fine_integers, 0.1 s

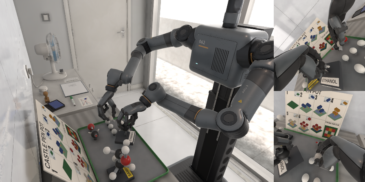R 574 -197 915, -16 44 -88, 98 -5 -20, 18, tips 17 30 123, 25 65 124, 6 65 124, -14 43 57. L 541 -80 928, 30 8 -95, -95 12 -29, 31, tips 17 -22 123, 26 -70 125, 6 -70 124, -14 -43 56. Base. Camera 839 536 1481, -44 -76 -47, -87 49 2
57420,-19719,91491,-19859,-17945,-2554,1829,1667,3039,12282,2515,6496,12422,560,6539,12406,-1357,4306,5662,54079,-7998,92792,-19046,21237,-1980,3137,1701,-2227,12348,2562,-6995,12462,560,-7033,12448,-1354,-4266,5642,0,0,0

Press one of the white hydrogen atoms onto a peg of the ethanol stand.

57694,-18459,91339,-18537,-17023,-2870,378,2073,6039,11030,2416,4953,11869,560,4940,11656,-1340,4230,5632,53371,-8151,93388,-17309,22857,-2309,1637,2100,-6052,10854,2462,-5103,11866,560,-5232,11754,-1345,-4273,5643,2,0,-3
